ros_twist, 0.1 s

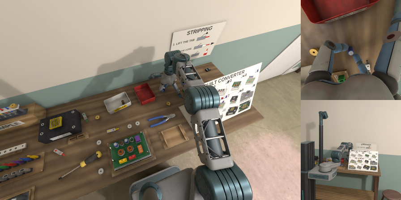R 231 679 32, -5 7 -100, 82 57 0, 29, tips 0 -24 157, 124 0 138, 0 24 158, -124 0 138. Base. Head 70 58. Camera -36 228 696, 18 50 -85, 94 -34 0

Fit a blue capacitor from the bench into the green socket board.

twist: {linear: {x: 0.000, y: 0.000, z: 0.000}, angular: {x: 0.00, y: 0.00, z: 0.00}}
gripper: {position: 0.027}
thumb: {thumb_x: 0.000, thumb_y: 0.020, thumb_z: 0.000}
index: {index_x: 0.000, index_y: 0.000, index_z: 0.000}
middle: {middle_x: 0.000, middle_y: -0.020, middle_z: -0.002}
ring: {ring_x: 0.000, ring_y: 0.000, ring_z: 0.000}
cmd_vel: {linear: {x: 0.000, y: 0.000}, angular: {z: 0.00}}
head: {pan: 0.00, tilt: 0.00}
